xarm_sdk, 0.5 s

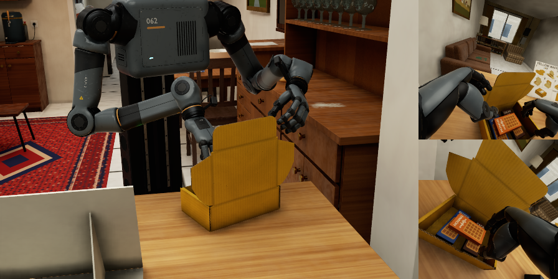R 427 -39 132, 0 0 -100, 100 -2 0, 40, tips 17 19 124, 26 74 125, 6 75 124, -15 75 121. L 476 151 242, 0 -79 -62, -100 2 -2, 40, tips 17 -18 124, 26 -75 124, 6 -75 125, -15 -75 121. Base. Camera 1482 -628 589, -83 46 -30, 49 87 -3
right.set_servo_cartesian([427.2, -38.7, 131.7, -179.9, -0.1, 89.1])
right.set_gripper_position(352)
right.move_thumb(16.7, 18.5, 123.8)
right.move_index(26.0, 74.5, 125.1)
right.move_middle(5.6, 75.1, 124.4)
right.move_ring(-15.1, 75.1, 121.4)
left.set_servo_cartesian([476.1, 150.9, 242.2, -178.2, -51.9, -92.6])
left.set_gripper_position(353)
left.move_thumb(17.0, -18.4, 123.8)
left.move_index(26.1, -74.8, 124.5)
left.move_middle(5.6, -74.8, 125.0)
left.move_ring(-15.1, -75.5, 121.0)
base.move(0.0, 0.0, 0.0)

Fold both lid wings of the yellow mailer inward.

right.set_servo_cartesian([423.0, -41.4, 133.7, -180.2, -0.3, 89.1])
right.set_gripper_position(353)
right.move_thumb(16.6, 18.4, 123.8)
right.move_index(25.9, 74.6, 125.1)
right.move_middle(5.6, 75.4, 124.5)
right.move_ring(-15.5, 74.8, 121.3)
left.set_servo_cartesian([472.4, 148.4, 244.4, -177.7, -51.7, -92.9])
left.set_gripper_position(355)
left.move_thumb(17.1, -18.1, 123.8)
left.move_index(26.4, -74.8, 124.5)
left.move_middle(5.6, -74.8, 124.9)
left.move_ring(-15.5, -75.5, 121.0)
base.move(-83.9, 9.6, -13.3)
